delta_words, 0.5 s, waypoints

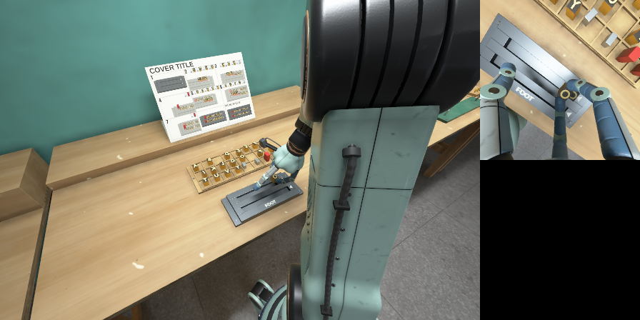R 117 513 449, -27 96 12, 78 15 61, 64, tips 0 -82 147, 20 9 149, -14 8 146. Base. Camera 577, 0 69 72, 100 0 0

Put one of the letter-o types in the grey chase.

R right 1 down 13 near 1 tipaway 4 ccw 1 tipleft 2 close 15t500500500i496500499m504500498
